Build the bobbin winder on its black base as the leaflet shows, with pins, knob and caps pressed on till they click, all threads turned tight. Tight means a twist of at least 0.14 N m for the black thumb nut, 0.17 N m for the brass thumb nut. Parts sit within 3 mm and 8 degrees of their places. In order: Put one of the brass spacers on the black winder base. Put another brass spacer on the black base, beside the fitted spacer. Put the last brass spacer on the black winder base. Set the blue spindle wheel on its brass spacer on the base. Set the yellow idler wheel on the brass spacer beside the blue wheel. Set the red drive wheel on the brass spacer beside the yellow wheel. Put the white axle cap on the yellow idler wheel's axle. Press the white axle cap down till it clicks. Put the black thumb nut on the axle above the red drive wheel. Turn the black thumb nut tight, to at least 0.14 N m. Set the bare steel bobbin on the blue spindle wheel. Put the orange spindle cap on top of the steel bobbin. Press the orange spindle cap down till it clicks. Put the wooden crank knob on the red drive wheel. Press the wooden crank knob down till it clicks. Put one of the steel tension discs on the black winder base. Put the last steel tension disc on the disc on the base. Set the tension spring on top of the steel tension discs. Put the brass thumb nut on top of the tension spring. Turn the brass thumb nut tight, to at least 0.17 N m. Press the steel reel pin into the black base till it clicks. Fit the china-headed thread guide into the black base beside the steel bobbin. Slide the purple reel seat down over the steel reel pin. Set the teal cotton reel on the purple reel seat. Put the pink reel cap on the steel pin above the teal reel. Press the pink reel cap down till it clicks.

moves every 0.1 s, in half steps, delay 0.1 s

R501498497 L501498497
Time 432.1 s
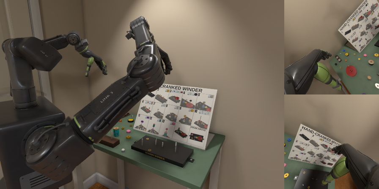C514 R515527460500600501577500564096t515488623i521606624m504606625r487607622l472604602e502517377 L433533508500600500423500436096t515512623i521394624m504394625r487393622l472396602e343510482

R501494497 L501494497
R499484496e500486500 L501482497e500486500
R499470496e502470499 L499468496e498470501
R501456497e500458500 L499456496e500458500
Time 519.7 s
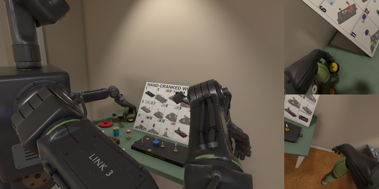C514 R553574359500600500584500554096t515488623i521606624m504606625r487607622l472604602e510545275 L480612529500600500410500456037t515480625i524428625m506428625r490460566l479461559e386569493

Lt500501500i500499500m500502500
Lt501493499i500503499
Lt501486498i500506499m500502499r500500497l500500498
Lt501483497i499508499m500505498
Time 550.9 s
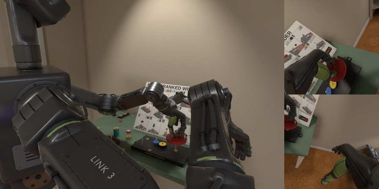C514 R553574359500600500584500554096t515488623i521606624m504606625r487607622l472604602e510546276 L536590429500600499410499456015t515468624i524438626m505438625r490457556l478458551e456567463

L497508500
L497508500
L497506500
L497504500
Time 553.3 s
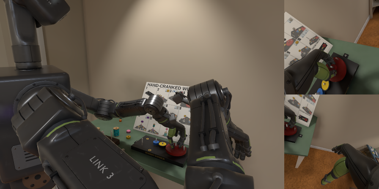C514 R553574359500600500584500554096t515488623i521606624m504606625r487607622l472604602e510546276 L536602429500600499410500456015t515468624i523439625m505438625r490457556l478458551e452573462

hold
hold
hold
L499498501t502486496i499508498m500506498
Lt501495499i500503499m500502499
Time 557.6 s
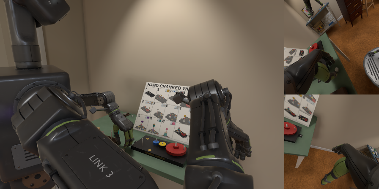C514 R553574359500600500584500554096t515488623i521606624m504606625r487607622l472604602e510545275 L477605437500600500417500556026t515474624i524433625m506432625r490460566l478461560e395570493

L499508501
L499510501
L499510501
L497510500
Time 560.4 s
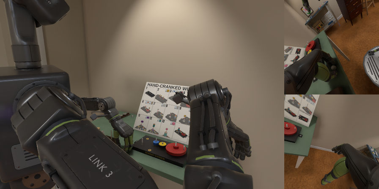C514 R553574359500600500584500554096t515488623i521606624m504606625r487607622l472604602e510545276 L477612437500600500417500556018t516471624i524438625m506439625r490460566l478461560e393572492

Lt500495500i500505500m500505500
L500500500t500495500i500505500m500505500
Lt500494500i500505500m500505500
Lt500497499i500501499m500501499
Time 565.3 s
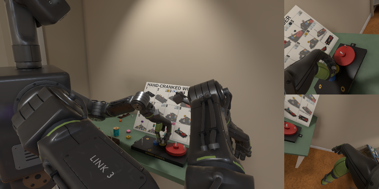C514 R553574359500600500584500554096t515488623i521606624m504606625r487607622l472604602e510545275 L523601438500600500410500456007t514467625i524444625m506445625r490457556l478458551e441578470

L497508500
L499510501
L497498500
Lt503488496m500505498
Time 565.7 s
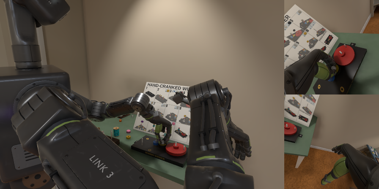C514 R553574359500600500584500554096t515488623i521606624m504606625r487607622l472604602e510545276 L523602438501600500410501456007t514467625i524445625m506445625r490457556l478458551e440578470

L499498501
hold
hold
hold
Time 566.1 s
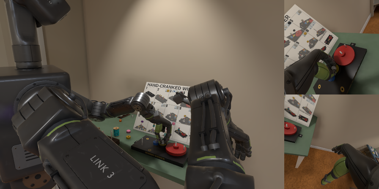C514 R553574359500600500584500554096t515488623i521606624m504606625r487607622l472604602e510546276 L523602438500600500410500456007t515467624i524445625m506445625r490457556l478458551e440578470

Lt501489498i498506498m500504499
Lt500496499i499503499m500502499
Lt500501500i500499500m500499500
Lt500503500i500497500m500497500
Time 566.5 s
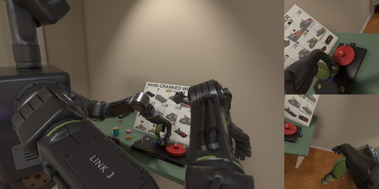C514 R553574359500600500584500554096t515488623i521606624m504606625r487607622l472604602e510545276 L523602438500600500410500456008t515468625i524444625m506445625r490457556l478458551e440578470

Lt500504500i500495500m500495500
Lt500506500i500490500m500489500r500502504l500500502
Lt500503500i500492500m500491500r500501503l500501503
Lt500500499i500495500m500495500r500502507l501503504
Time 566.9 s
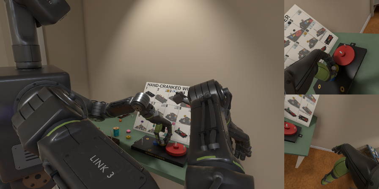C514 R553574359500600500584500554096t515488623i521606624m504606625r487607622l472604602e510545276 L523602438500600500410500456021t515473625i524437625m506437625r490458558l478459552e440578470

Lt500498500i500499500r500500504l501502505
L497484500502500496500r500500504l500500503
L494468500503500489500r500500502l500500503
L492470500508500479500r500500502
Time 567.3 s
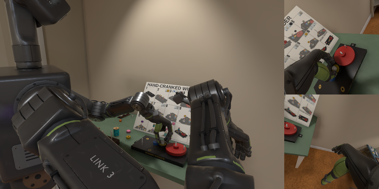C514 R553574359500600500584500554096t515488623i521606624m504606625r487607622l472604602e510545275 L523600438502600501410503456023t515472625i524434625m506434625r490458563l478460557e440578470

L490484501512500471500l501501502
L489494499512500465500r500501501
L490498498512500465500r500501501
L490498498512500465500r500501501
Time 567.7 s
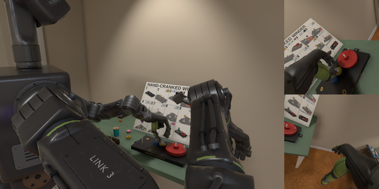C514 R553574359500600500584500554096t515488623i521606624m504606625r487607622l472604602e510545275 L522597438524597509413526457023t515472625i524434625m506435625r490459565l479461559e435581472

L490498498512500465500
L490498498512500465500e461518505
L489500499512500465500e463516504
L492498500507500475500
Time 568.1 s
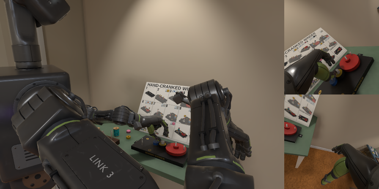C514 R553574359500600500584500554096t515488623i521606624m504606625r487607622l472604602e510545275 L521596438548586517423551461023t515472625i524434625m506435625r490460566l479461559e426585473

hold
hold
hold
Lt502499500i500498500
Lt523489498i501485501m500490503r500500502l500500501
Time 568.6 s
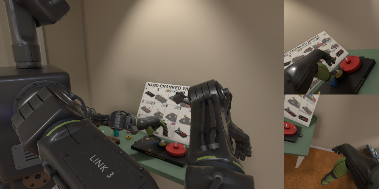C514 R553574359500600500584500554096t515488623i521606624m504606625r487607622l472604602e510545276 L521596438554582519427557462023t515472625i524434625m506435625r490460566l479461559e423587474

Lt544471487i502454495m500466505r499498524l500501509
Lt548453471i502433478m499435493r495464552l494485536
Lt527443458i501441472m498428477r491411540l485446542
Lt498449460i500469479m498451477r494404512l478420517
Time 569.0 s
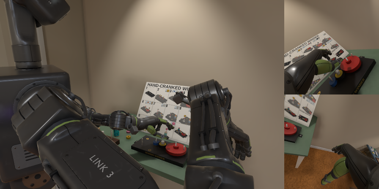C514 R553574359500600500584500554096t515488623i521606624m504606625r487607622l472604602e510545276 L521596438554582519427557462041t565438607i527378615m506386627r488446607l478457584e423587474

Lt487467473r497434485l485435495
Lt493488489i499501501l494466483
Lt502506504i495517515m499515510r500500499
Lt498520513i491548527m499559518r501532514l501512508
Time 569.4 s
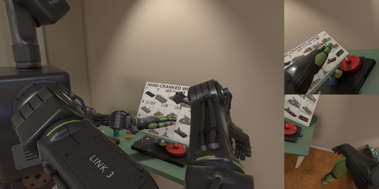C514 R553574359500600500584500554096t515488623i521606624m504606625r487607622l472604602e510545276 L521596438554582519427557462026t559397574i526361602m504352608r483361604l459382590e423587474

Lt485533515i492576523m501595492r505581504l510553513
Lt471542505i497574509m503585459r507589469l517577487
Lt467540494i500546498m502546454r506561447l515562462
Lt478526493i500516497m501512473l511527461
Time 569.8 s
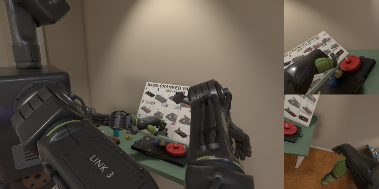C514 R553574359500600500584500554096t515488623i521606624m504606625r487607622l472604602e510545276 L521596438554582519427557462000t539435588i518440628m505452593r488452596l469449593e423587474

Li500506498m500503492l505504479
Lt495502496i500501500m500500495l501500493
L497502500t498502499
L497510500t499501498m500499497
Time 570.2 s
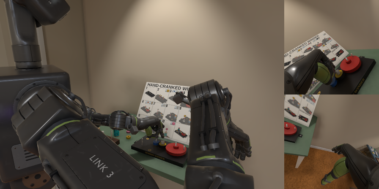C514 R553574359500600500584500554096t515488623i521606624m504606625r487607622l472604602e510545276 L521596438554582519427557462000t524455583i518451625m506457576r490459566l478461561e423587474

L497514500
L497508500t498500498
hold
hold
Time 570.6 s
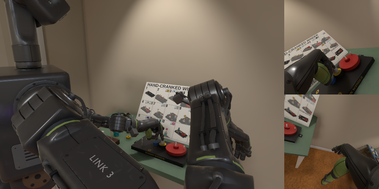C514 R553574359500600500584500554096t515488623i521606624m504606625r487607622l472604602e510545276 L521599438554582519427557462000t522456581i518452625m506456574r490459566l478461560e422588473

L497500500
L497504500
L497510500
L496512501
L496514501
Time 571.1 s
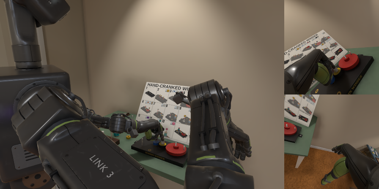C514 R553574359500600500584500554096t515488623i521606624m504606625r487607622l472604602e510545276 L521600438555582519427557462000t521456581i518452625m506456574r490459566l478461560e422588473

L496518501
L496522501i500502499
L497526503
L496528504i500503499
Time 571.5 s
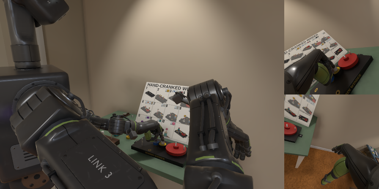C514 R553574359500600500584500554096t515488623i521606624m504606625r487607622l472604602e510545276 L520601437556581519428558462000t521456581i517448626m506456574r490459566l478461560e421589472

L496528504i500507498
L498528504500500506500
Li501510497
L501528507
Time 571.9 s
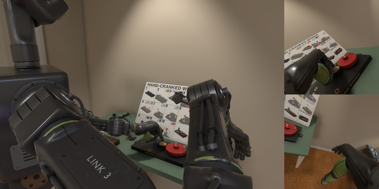C514 R552574359500600500584500554096t515488623i521606624m504606625r487607622l472604602e510545276 L520601437557580519429559462000t521456581i516446626m506456574r490459566l478461560e420590472

hold
Li501510497
L503500503500500503500i502511497
L504498507500500506500i502511496
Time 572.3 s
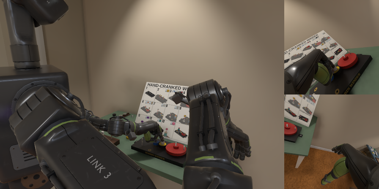C514 R553574359500600500584500554096t515488623i521606624m504606625r487607622l472604602e510545276 L520601437557580519429559463000t521456581i516448626m506456574r490459566l478461560e420589472

L505490509i502511496
L501470504
L499458501i501506498
L497468500i500501500
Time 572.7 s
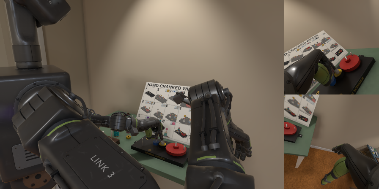C514 R553574359500600500584500554096t515488623i521606624m504606625r487607622l472604602e510545276 L521597438555582519427557462000t521457581i518457623m506456574r490459566l478461560e422588473

Li500499501
Li499497501
Li499497501
Lt500499501i499495502
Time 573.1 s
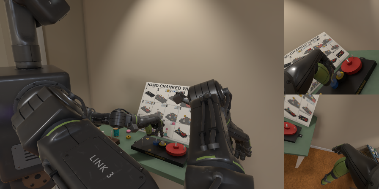C514 R553574359500600500584500554096t515488623i521606624m504606625r487607622l472604602e510545276 L521594438555582519427557462000t521456580i518456623m506456574r490459566l478461560e423587473

Lt499500513i499484504m500500508
Lt497514535i500466505m499493527
Lt495542542i503452502m499467546l501500500
Lt495553529i505458499m500443541
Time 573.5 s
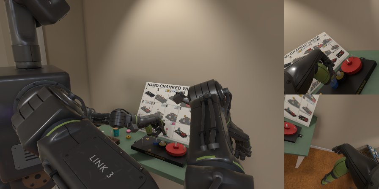C514 R553574359500600500584500554096t515488623i521606624m504606625r487607622l472604602e510545276 L521594438555582519427557462001t519461604i517434629m505455593r490459566l478461560e423587473

Lt497541510i506471496
Lt499521498i504485496m502467504
Lt500508498m501486500
hold
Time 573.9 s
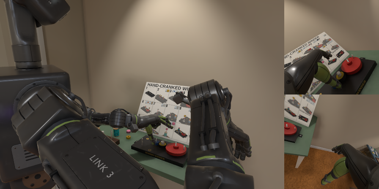C514 R553574359500600500584500554096t515488623i521606624m504606625r487607622l472604602e510545276 L521594438555582519427557462096t515509624i523398625m506398625r490459566l478461560e423587473

Lm500497500
hold
L496496504499500501500t500491502i501507500m500509500
L491488508497498505500t500488502i501510500m500512500
L479484519494498511500t500485501m500512500e499482520
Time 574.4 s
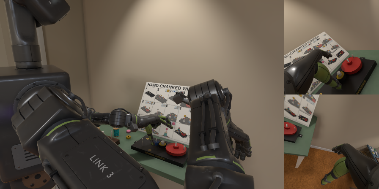C514 R553574359500600500584500554096t515488623i521606624m504606625r487607622l472604602e510545276 L521594439554582518427556462093t515508624i523402626m506398626r490459566l478461560e423587473

L464490535489500521500t500489500i500509499m500511500
L452498548486498529500t500491500i500510500m500512500
L445500552484498533500t500489500i500511500m500512500
L445500552484498533500t500489500i500512500m500512500
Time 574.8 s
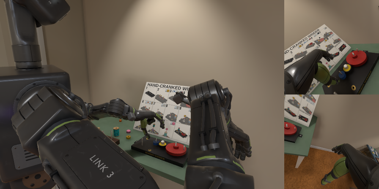C514 R553574359500600500584500554096t515488623i521606624m504606625r487607622l472604602e510545276 L512593446539592511419540457064t515493625i524415626m506414626r490459566l478461560e420583479

L447500552483498532500i500511500m500512500e468462539
L446502554483498532500t500491500i500505500m500505500
L441502558483498532500t500498500i500503500m500505500
L438502566486498529500t500497500
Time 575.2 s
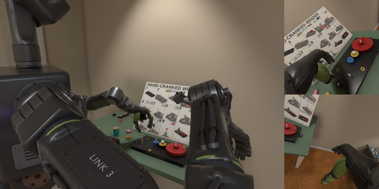C514 R553574359500600500584500554096t515488623i521606624m504606625r487607622l472604602e510545275 L500594457516599500413514452041t515482625i524426626m506425626r490459566l478461560e412575488

L437500577490498519500t500499499i500503499m500503499l501500499
L437500586497498511500t500493499i500504499m500504499r500500498l501500498
L438500590t500498500i500501500m501500500r500501500l501500500
L441500590501498501500i500499500m500499500
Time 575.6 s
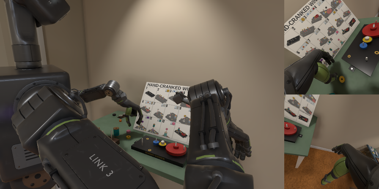C514 R553574359500600500584500554096t515488623i521606624m504606625r487607622l472604602e510545275 L487595474503600494413500450034t515478624i524429625m506429625r490459565l479461559e398567494

L441498590503498500500r500500501l500500501
L440498589503498500500i500499500
L440500589501496501500
L441500590501496501500
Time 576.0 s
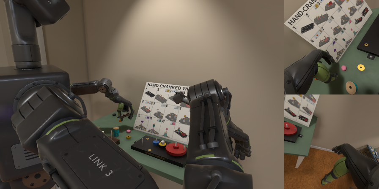C514 R553574359500600500584500554096t515488623i521606624m504606625r487607622l472604602e510545275 L474595494502600495414500449036t515479625i524428625m506428625r490460566l479461560e378556496

L441498590503498500500
L442498589503498500500
L444500590503498503500
L449500593503498503500
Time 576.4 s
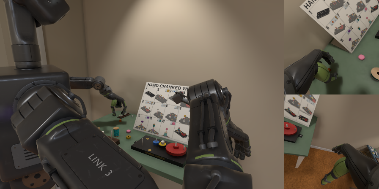C514 R553574359500600500584500554096t515488623i521606624m504606625r487607622l472604602e510545275 L461595514502600497415500447036t515479625i524428625m506428625r490460566l479461560e365543495

L459498598503496500500
L466498600503496500500
L467500602
L470504599501498501500
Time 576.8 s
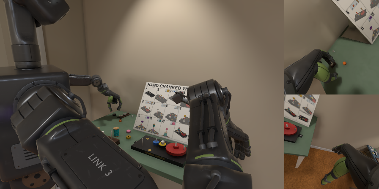C514 R553574359500600500584500554096t515488623i521606624m504606625r487607622l472604602e510545275 L453595535501600498416500446036t515479625i524428625m506428625r490460566l479461560e362538494

L471516593504498502500
L476530575504498502500
L485546543e521524505
L495544515e508512500
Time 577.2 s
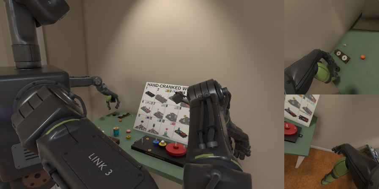C514 R553574360500600500584500554096t515488623i521606624m504606625r487607622l472604602e510545275 L447600554500600499417500444036t515479625i524428625m506428625r490460566l479461560e366545496

L499524501
hold
hold
hold
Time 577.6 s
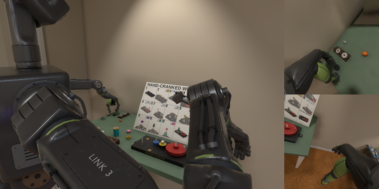C514 R553574359500600500584500554096t515488623i521606624m504606625r487607622l472604602e510546276 L447605555500600500417500444036t515479625i524428625m506428625r490460566l479461560e368546496

hold
hold
L500496497
hold
hold
L500498497
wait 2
L500500500
L503504500
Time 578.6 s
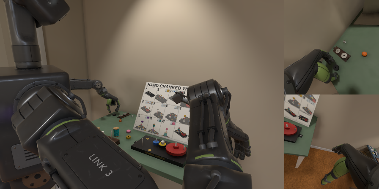C514 R553574359500600500584500554096t515488623i521606624m504606625r487607622l472604602e510546276 L447605554500600500417500444036t515479625i524428625m506428625r490460566l479461560e367546496

L504508502
L504508502
L503506503
L501508501
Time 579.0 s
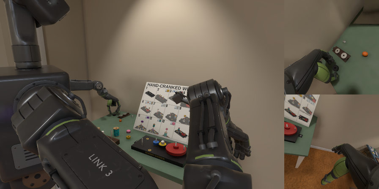C514 R553574359500600500584500554096t515488623i521606624m504606625r487607622l472604602e510546276 L448607555500600500417500444036t515479625i524428625m506428625r490460566l479461560e369548496

L501508499
L501510499
L500508500
L499508499
